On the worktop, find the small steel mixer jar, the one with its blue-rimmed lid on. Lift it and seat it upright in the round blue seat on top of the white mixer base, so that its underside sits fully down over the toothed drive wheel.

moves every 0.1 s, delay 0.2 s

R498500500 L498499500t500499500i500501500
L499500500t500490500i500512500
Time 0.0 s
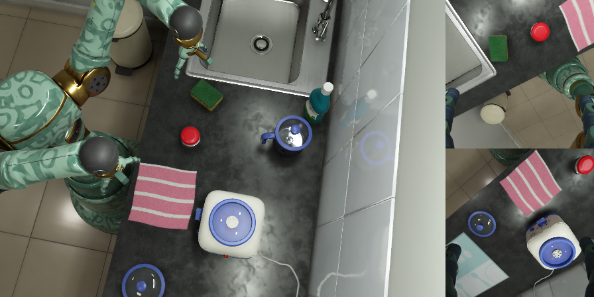C574 R448723298500600500569500572083t500451596i500549597e391706297 L484733371500600500431500428083t500549596i500451597e440710412

L500502500t500488500
Lt500489500i500511500
Lt500492499i500510499
L498500500t500494500i500511500
Lt500495500i500511500
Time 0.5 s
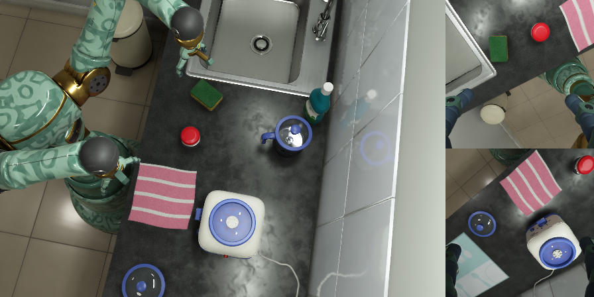C574 R449723298500600500569500572083t500451596i500549597e391706297 L484734371500600500431500428063t500537597i500463597e440710412

Lt500495500i500505500
Lt500494500i500505500
Lt500493500
L497498500t500498500i500510499
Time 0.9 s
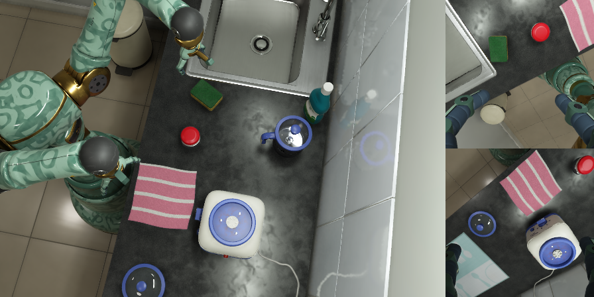C574 R449723298500600500569500572083t500451596i500549597e391706297 L484734371500600500431500428046t500530596i500474597e440710412

L496498500t500481495i500531487
Lt500492499i500511498
L498499500t500501501i500491502
Lt500508502
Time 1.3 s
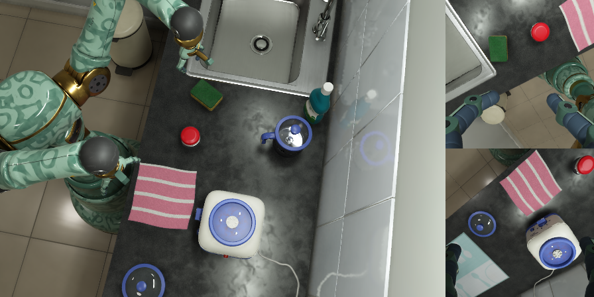C574 R449723298500600500569500572083t500451596i500549597e391706297 L484734371500600500431500428009t500515594i500495591e440710412

hold
hold
Li500498500
L499500501499498500500
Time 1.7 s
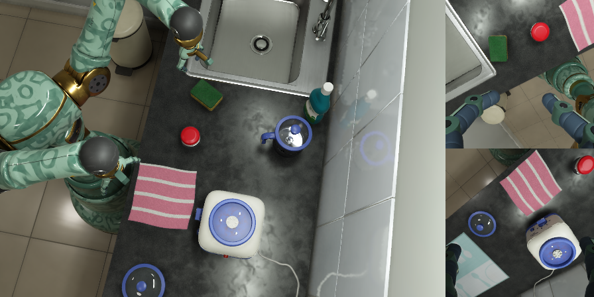C574 R449723298500600500569500572083t500451596i500549597e391706297 L484734371500600500431500428034t500523596i500478597e440710412

L500502503497493502500
L502504506494487504500
L504506509491481506500
L507509513488474509500
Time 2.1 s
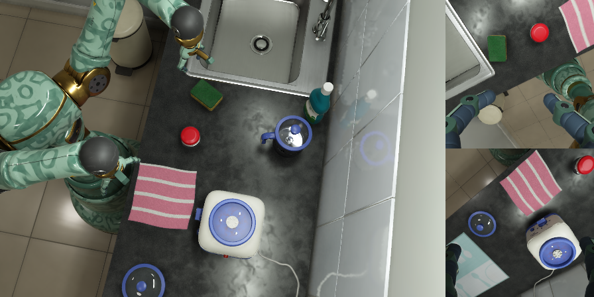C574 R448723298500600500569500572083t500451596i500549597e391706297 L484734371498600497436496423035t500523596i500477597e440711413

L509512515486468513500
L511515515484463517500
L512519516484459521500
L514522516483455526500e508525517
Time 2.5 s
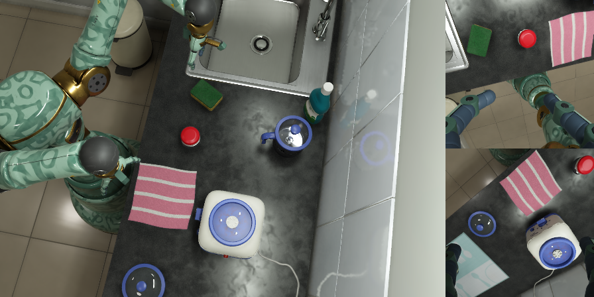C574 R449723298500600500569500572083t500451596i500549597e391706297 L488739377488596476474473407035t500523596i500477597e442717419

L516525516483453531500e510529516
L519529514484452537500e511531514
L520533512485452544500e512533512
L521536510486453549500e514535510
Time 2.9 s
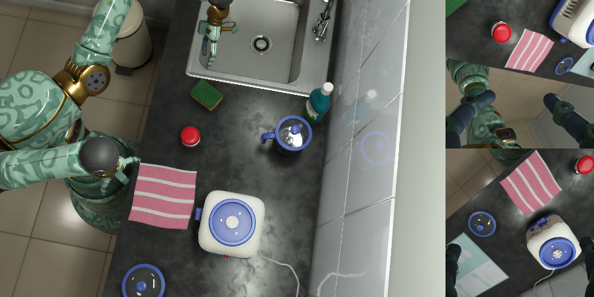C574 R449723298500600500569500572083t500450596i500549597e391706297 L495749383479578441549456424035t500523596i500477597e445729426

L522539507487456553500e514536506
L522542503488459557500e516536502
L522544500489463560500e516537499
L522545496490467562500e517535495
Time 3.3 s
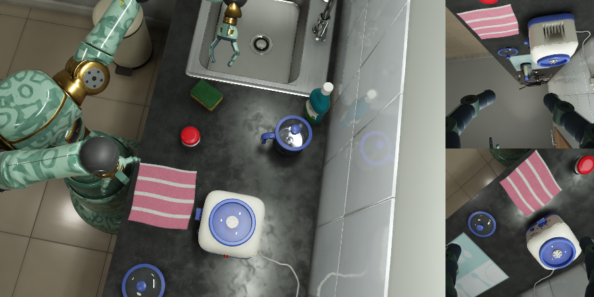C574 R449723298500600500569500572083t500450596i500549597e391706297 L505764386482547414598506483035t500523596i500477597e450743429

L520545493491471562500e518530491
L519544490493475560500e517528489
L518542488494478558500e518526487
L516539486494480555500e516522484
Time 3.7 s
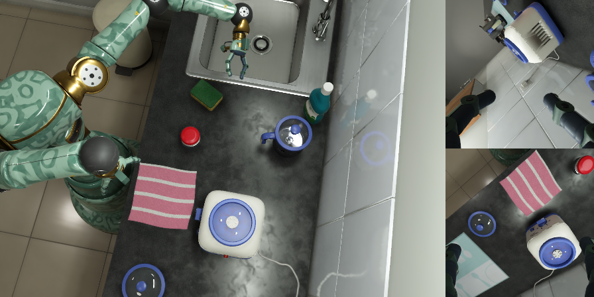C574 R449723298500600500569500572083t500450596i500549597e390706297 L515783384495522403555582516035t500523596i500477597e457756426

L514536486495483551500
L512530486496485546500
L511526487496487541500e512516485
L510521488497488536500e513510484
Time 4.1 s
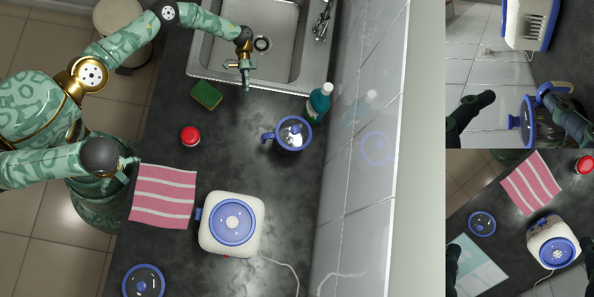C574 R449723298500600500569500572083t500450596i500549597e390706297 L524801377510515402469594512035t500523596i500477597e463765420

Re503502501 L509516489498490530500e511507484
L507512491499492524500e510505487
L505510493499494519500
L503506495499495514500
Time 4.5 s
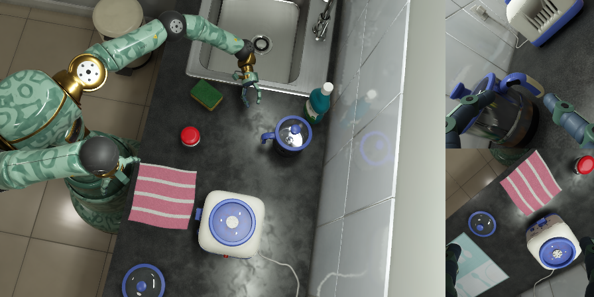C574 R449723298500600500569500572083t500450596i500549597e390705297 L529809373517518403430571501035t500523596i500477597e467768415

L501504498500497508500
R497499500 L499501499500499504500
hold
hold
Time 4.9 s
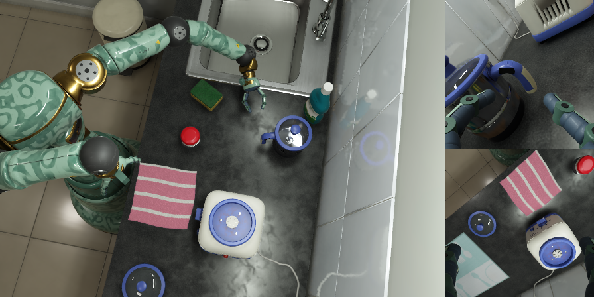C574 R449723298500600500569500572083t500450596i500549597e390705297 L530811371519520404420560497035t500523596i500477597e468769413

hold
R498503501e509513487 L498497500
R498507500e513524478 Le500503502
R498509498e511524484 Le499505503
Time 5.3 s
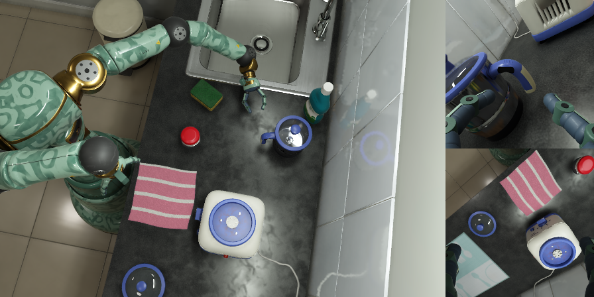C574 R448723299499600500569501573083t500450596i500549597e391707295 L530811372519520404420560497035t500523596i500477597e468769413

R498510499e506517495 L499499499e498507504
R497509502e503512500 Le498507503
hold
hold
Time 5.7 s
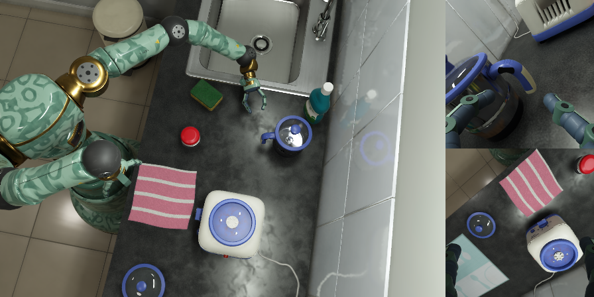C574 R449727298500600500569500572083t500450596i500549597e393715290 L530811371519520404420560497035t500523596i500477597e467771415

hold
hold
L500503495
L502508489
L504515482
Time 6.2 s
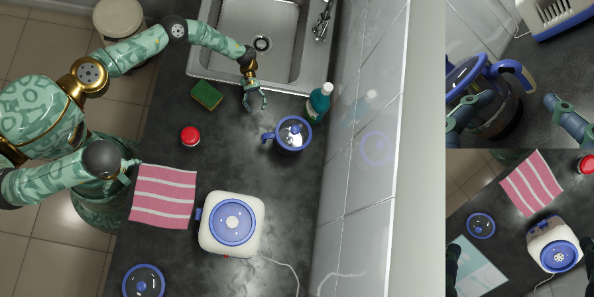C574 R449728298500600500569500572083t500450596i500549597e393715290 L530811371519520404420560497035t500523596i500477597e467771415

L506518477
L506517475
L505513475500500499500
L504508477
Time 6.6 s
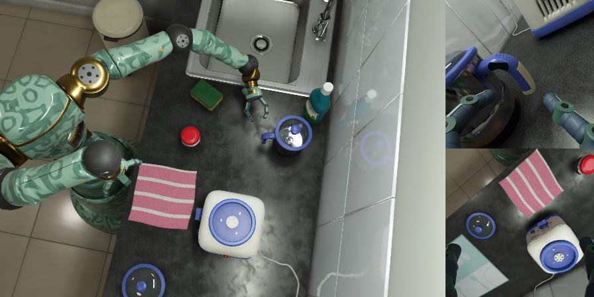C574 R449728298500600500569500572083t500450596i500549597e393715290 L534819362518520404420560497035t500523596i500477597e472776406

L502504480
L501502484
L501501487
hold
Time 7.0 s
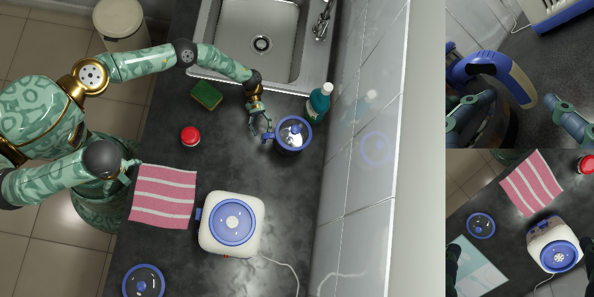C574 R449728298500600500569500572083t500450596i500549597e393715290 L535822354519519404420560497035t500523596i500477597e474779400

L498499498
hold
L498498500
Lt500495500i500505500
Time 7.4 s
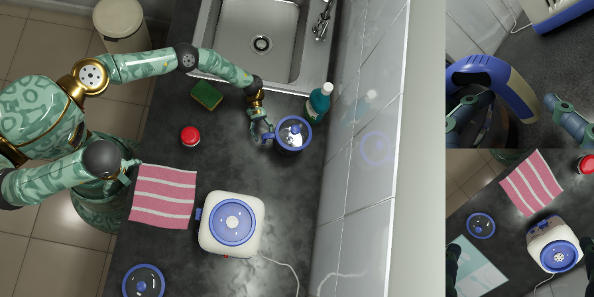C574 R449728298500600500569500572083t500450596i500549597e393715290 L536823351519519404420560497035t500523596i500477597e474780399

L499499499
L499499498t500495500i500505500
Lt500495500i500505500
Lt500495500i500505500
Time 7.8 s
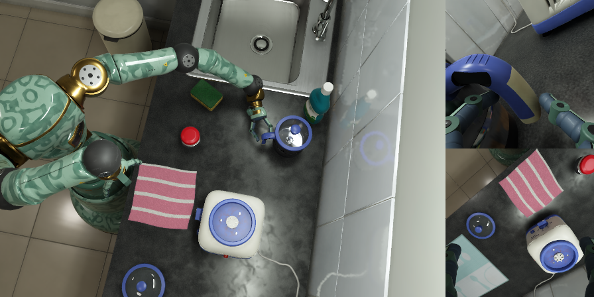C574 R449728298500600500569500572083t500450596i500549597e393715290 L536823351519519404420560497025t500518596i500482597e475780398

Lt500495500i500505500
Lt500501500i500506500
Lt500497499i500503499
Lt500484493i500521490
Lt500474485i500533477
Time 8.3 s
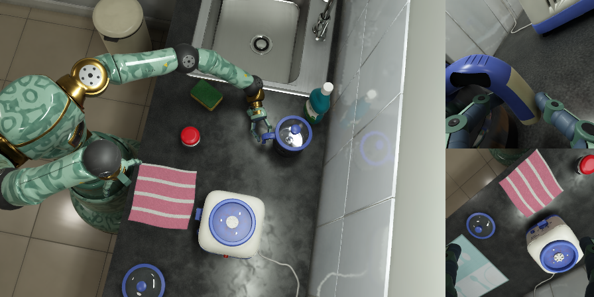C574 R449728298500600500569500572083t500450596i500549597e393715290 L536823351519519404420560497019t500516597i500486597e475780398

Lt500481491i500525486
Lt500480490i500527483
L497497500t500478488i500531479
L497491500t500475485i500534474
L498484500t500473482i500536469
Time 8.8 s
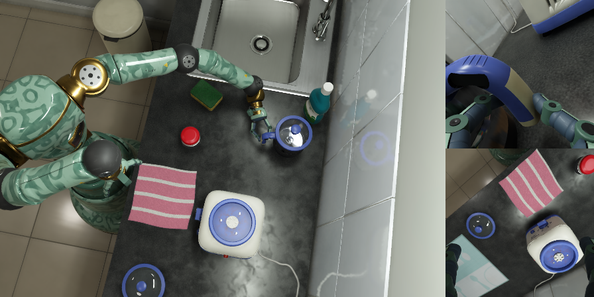C574 R449728298500600500569500572083t500450596i500549597e393715290 L536823351519520404420560497015t500513595i500487596e475780399

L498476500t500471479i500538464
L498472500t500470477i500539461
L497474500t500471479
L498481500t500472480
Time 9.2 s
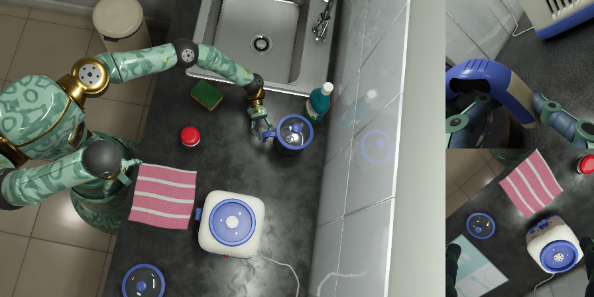C574 R449728298500600500569500572083t500450596i500549597e393715290 L536816351518520404420560497014t500512595i500487596e474775404

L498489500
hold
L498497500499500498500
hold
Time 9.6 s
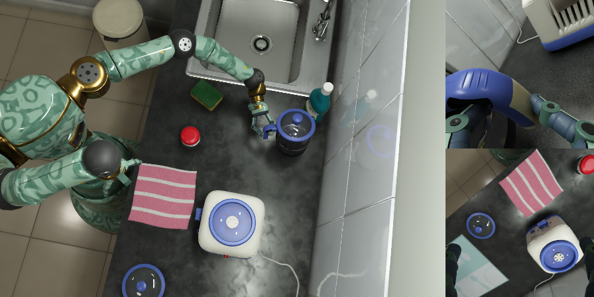C574 R449728298500600500569500572083t500450596i500549597e393715290 L536810351518520404420560497013t500511594i500487596e473772406

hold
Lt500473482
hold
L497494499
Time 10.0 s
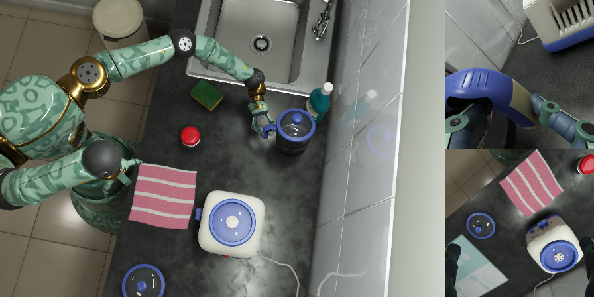C574 R449728298500600500569500572083t500450596i500549597e393715290 L536810351519519404420560496013t500511594i500487596e473772406

L495488496501502498500
L492478492503504498500
L488469487504505499500
L485461484505506499500
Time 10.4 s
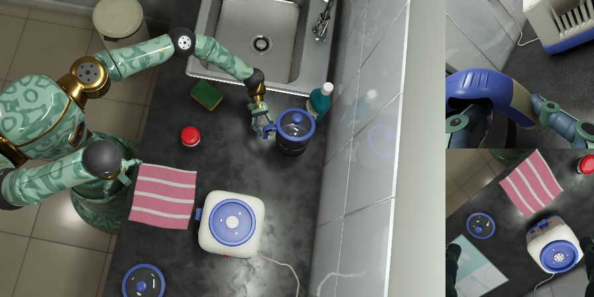C574 R449728298500600500569500572083t500450596i500549597e393715290 L535806349516521403420561500013t500511594i500487596e472770408

L483456482505508499500i500538460
L483453480505509499500
L483453479505509499500
Re504502502 L481455477505509499500e503483493
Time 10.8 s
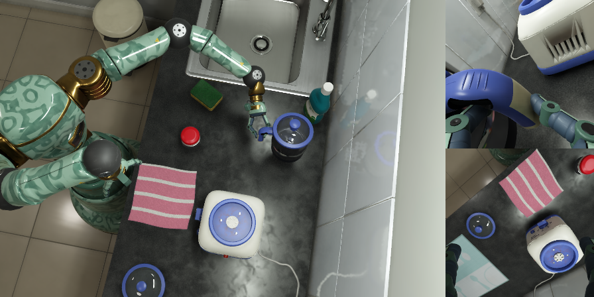C574 R449728298500600500569500572083t500450596i500549597e393715290 L529791343507527404421560511013t500511594i500487596e470765411

L478458475505510498500
L475464470504512498500
L471473465503514499500
L469483462502515499500i500538458
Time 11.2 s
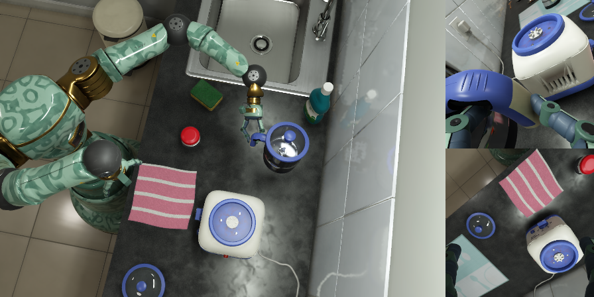C574 R449728298500600500569500572083t500450596i500549597e393715290 L520773331491535407424558529013t500511594i500487596e472758408

L468492460500515499500
L467498460500515499500
L467500459499515499500
L470503462499514499500
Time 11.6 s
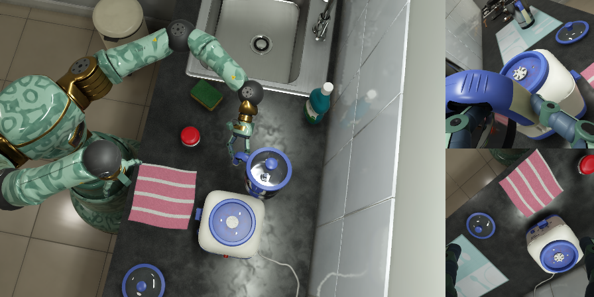C574 R449728298500600500569500572083t500450596i500549597e393715290 L509769316473537411431557544013t500511594i500487596e476754398

L473506466499512499500
L479509475499508499500
L486510484499504499500
L492508493t500473483
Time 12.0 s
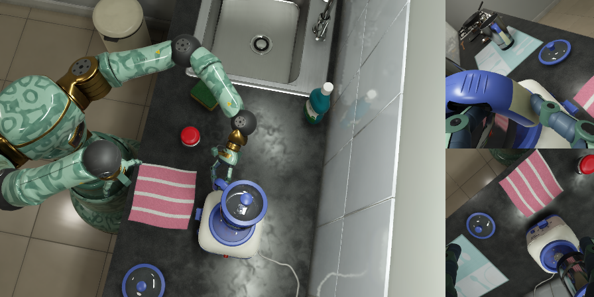C574 R449728298500600500569500572083t500450596i500549597e393715290 L496772299456537418441558557013t500511594i500487596e478754387

hold
L498499500
hold
L498498500499500499500
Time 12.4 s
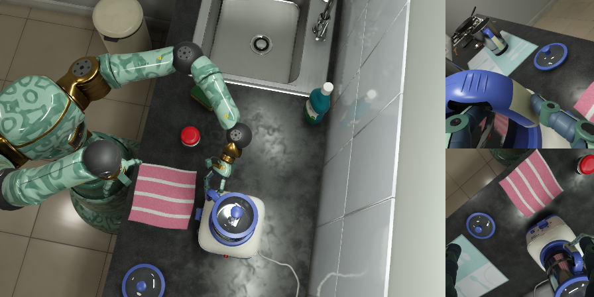C574 R449728299500600500569500572083t500450596i500549597e393715290 L495775298455537418442558558013t500511594i500487596e479755386

L499500502
L501502504
L502504505
L502505504
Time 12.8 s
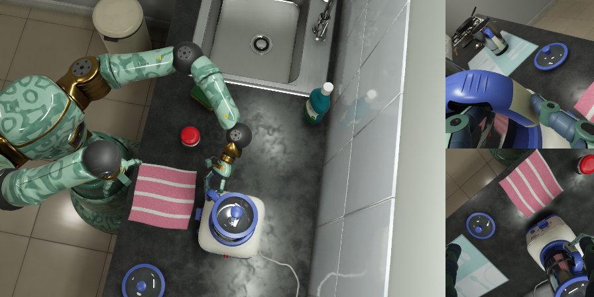C574 R449728298500600500569500572083t500450596i500549597e393715290 L495775298455537418442558558013t500511594i500487596e479755386

L501506502
L499508501
L498509501
L498508501
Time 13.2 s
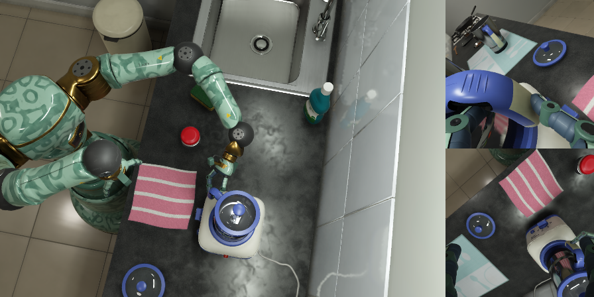C574 R449728298500600500569500572083t500450596i500549597e393715290 L496779299455537418442558558013t500511594i500487596e479757386

L498506500500500498500
L497503499501500497500
L496501498502500496500e500494495
L496500498504500495500
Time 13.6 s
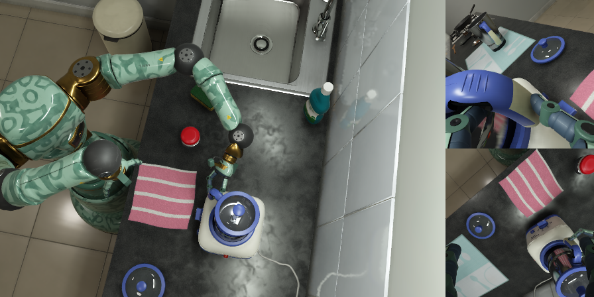C574 R449728298500600500569500572083t500450596i500549597e393715290 L496782299456538419443558558013t500511594i500487596e479758386

L497499498504500495500
L497499498503500496500t500474484i500538457
L497499499502500497500
hold
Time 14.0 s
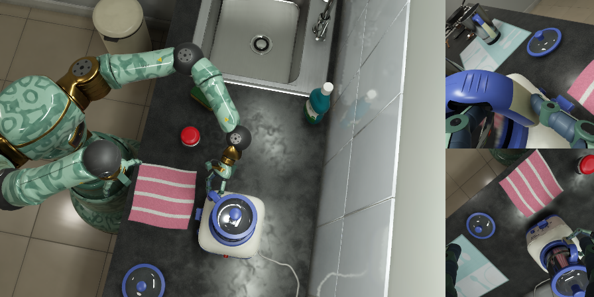C574 R449728298500600500569500572083t500450596i500549597e393715290 L495783298458545421446557562013t500511594i500487596e479755385

hold
L498500500500500500500t500479489i500534469
Lt500492497i500515493
L498500500t500501500i500499500
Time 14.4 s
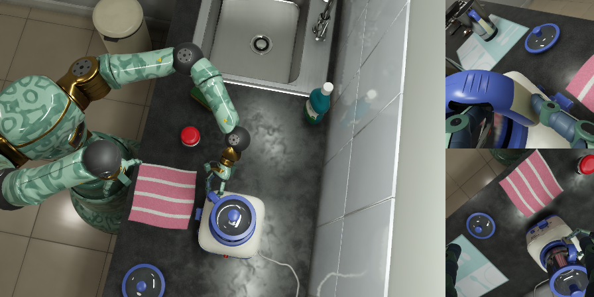C574 R449728298500600500569500572083t500450596i500549597e393715290 L495783298458547422446556563013t500512595i500488596e479754385

Lt500503500i500497500
Lt500505500i500496500
L498499501t500519501i500483499
L500496505t500525501i500473498
L503493510t500519501i500479499
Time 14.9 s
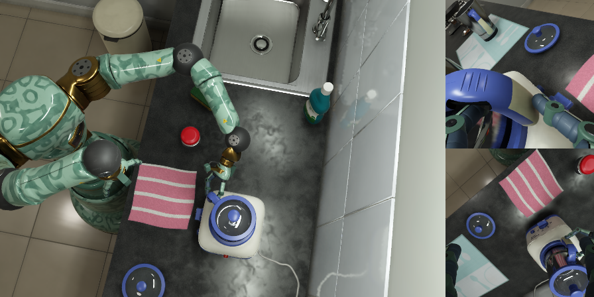C574 R449728298500600500569500572083t500450596i500549597e393715290 L495784298458547422446557563028t500520595i500480597e479754385

L505490513i500484498
L507488516i500492499
L510485521i500496500
L513483526i500502501
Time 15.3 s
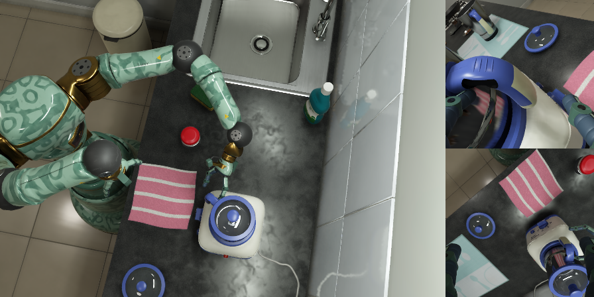C574 R449728298500600500569500572083t500450596i500549597e393715290 L498780303458547422446557563069t500538596i500459596e478754388

L513483528i500504501
L511484526
L508488519
L505492512
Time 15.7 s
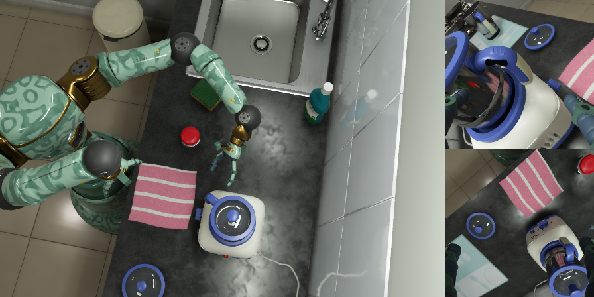C574 R449728299500600500569500572083t500450596i500549597e393715290 L504774314458547422446557562067t500539596i500460597e477753393

L501495506
L499497502
hold
hold
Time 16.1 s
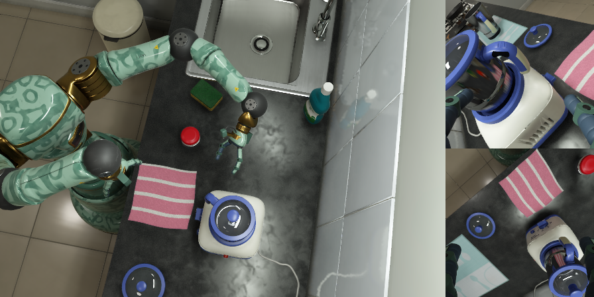C574 R449728298500600500569500572083t500450596i500549597e393715290 L506772318458547422446557563067t500539596i500461597e476753394

hold
hold
hold
hold
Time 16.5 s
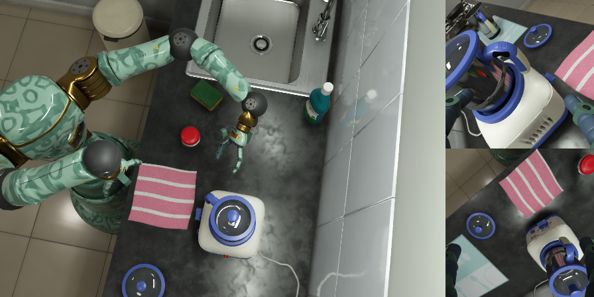C574 R449728298500600500569500572083t500450596i500549597e393715290 L506772318458547422446557563067t500539596i500461597e477753394

hold
hold
hold
hold
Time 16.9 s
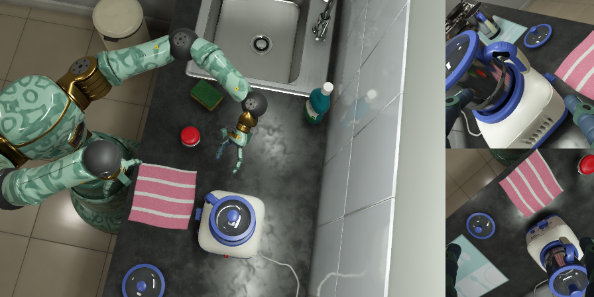C574 R449728298500600500569500572083t500450596i500549597e393715290 L506772318458547422446557563067t500539596i500461597e477753394

done
